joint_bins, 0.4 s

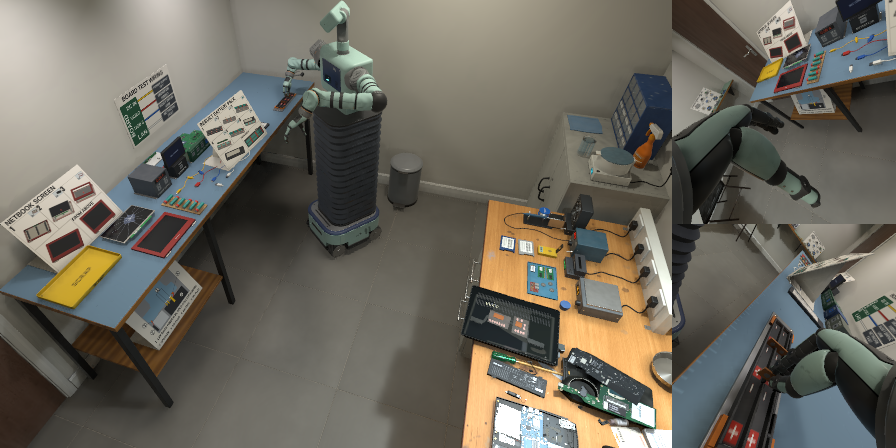R joints -38 37 47 77 126 -96 -66, 73 -611 43, 10 1 -100, 86 51 9, 0, tips 12 32 104, 20 42 105, 5 44 105. L joints 64 90 -53 113 97 -76 66, 478 343 344, 0 0 -100, -100 0 0, 81, tips 13 10 103, 18 -89 104, 3 -89 105. Torso joints 375. Base. Camera 1186 1888 1413, -37 -62 -70, -85 52 -2

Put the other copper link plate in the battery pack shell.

129 128 128 126 128 128 127 0 128 128 128 128 128 128 128 128 128 128 128 128 128 128 128 128 255 128 128 128 128 128 128 128 128 128 128 128 128 128
